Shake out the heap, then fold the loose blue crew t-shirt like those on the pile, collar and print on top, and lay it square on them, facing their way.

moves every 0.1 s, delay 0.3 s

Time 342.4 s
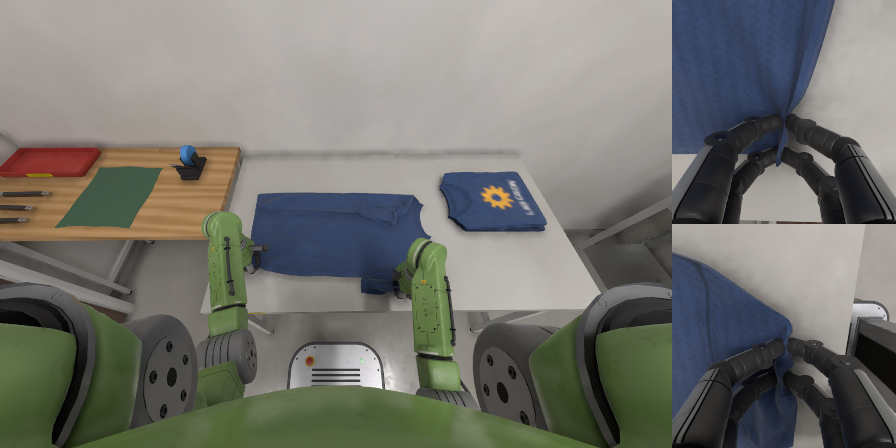C558 R555692307499600500502500400000t518495646i518508647m482503647r482487645e550633230 L429692328500600500503500400000t519507647i518491646m482492646r482502645e449630254 E500558

hold
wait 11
R500496500499500500500 L500501499499500500500
R500489502498500500500 L500498500498500500500
R500481505498500500500 L501495501497500500500
R500477508497500499500 L501492503496500500500
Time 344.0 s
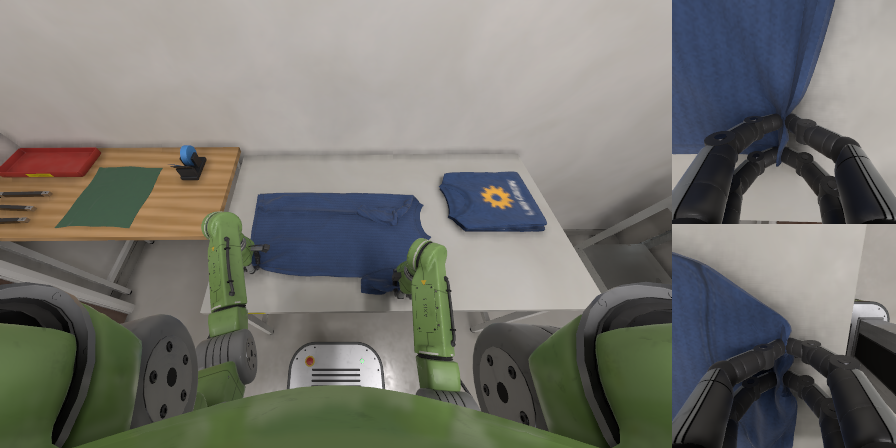C558 R555692307499600500502500400000t518496645i518507647m482503647r482487645e550633230 L429692328500600500503500400000t519507647i518491646m482491646r482502646e449630254 E500558

R500476510497499499500 L500490504496500500500
R500477512497499500500 L500491504496500500500
R500478515497500500500 L500491505497500500500
R500479518497500500500 L500492506497500500500
R500481520497500500500 L500492508496500500500
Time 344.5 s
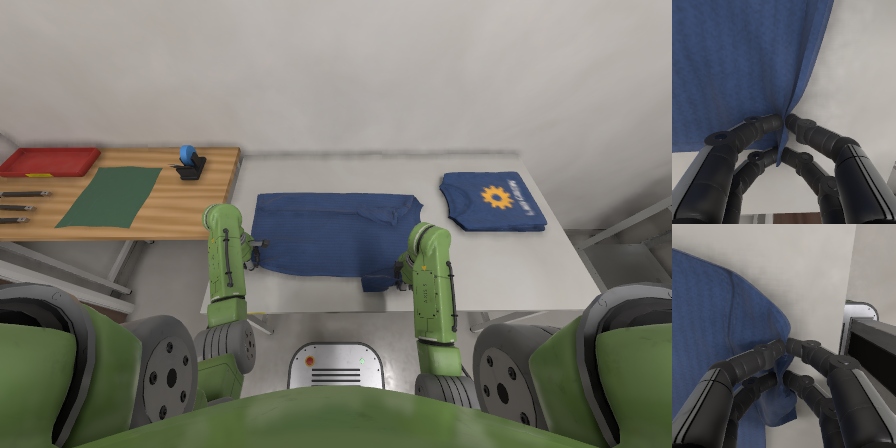C558 R555682310500600496503496400000t518496645i518507647m482503647r482487645e550630236 L429688329500600494503494400000t519507647i518491646m482491646r482502645e448628257 E500558

R500484522497500500500 L500494508496500500500
R500486523 L501494508497500500500
R501487523498500500500 L501495508497500500500
R501488523498500500500e501484529 L500495508497500500500e498497509
R500490525498500500500e501490516 L500496508497500500500e497494516
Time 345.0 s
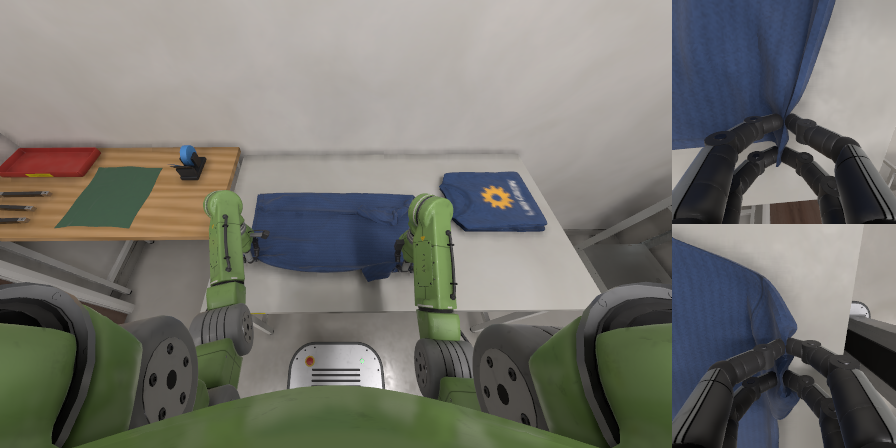C558 R555671322500599490503490401000t518496646i518506647m482503647r482487645e551624253 L429685333500599487503487401000t519507647i518491646m482491646r482502645e447625266 E500558

R500493526498500500500e500497515 L500497509497500500500e497493517
R500496526498500500500 L500498509497500499500
R501498527497500500500 L501499509497500499500
R500499527498500500500e501484531 L500499510496500500500e498498510
R500501526498500500500e500489516 L500500509496500500500e498495518
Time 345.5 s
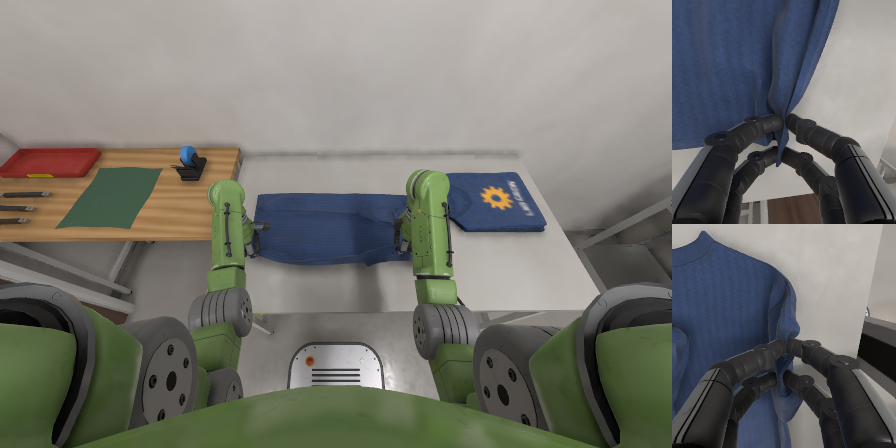C558 R555668335500599486503486401000t518496646i518506647m482503647r482487645e552619268 L429684338501598481503481402000t519507647i518491646m482491646r482502645e445622274 E500558

R500502526e501492530 L500500509497500500500
R500504526498500500500 L501500509497500500500
R500505525498500500500 L501501509497500500500
R500509524498500500500 L500502509496500500500
R500513523498500500500 L500504508496500500500
